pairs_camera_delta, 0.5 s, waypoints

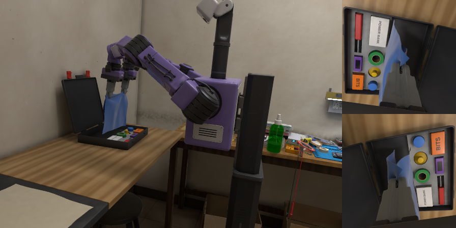R -262 -128 1377, -21 95 23, 95 26 -18, 2. L -302 -97 1214, -21 95 24, -95 -26 19, 2. Base. Camera 1226, 7 -98 -21

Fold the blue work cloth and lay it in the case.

R: position x=-43 y=+57 z=+22 rotation rx=+1.4 ry=-0.6 rz=+5.2 grip=-1 | L: position x=-42 y=+57 z=+21 rotation rx=+0.9 ry=-1.5 rz=+5.5 grip=-2
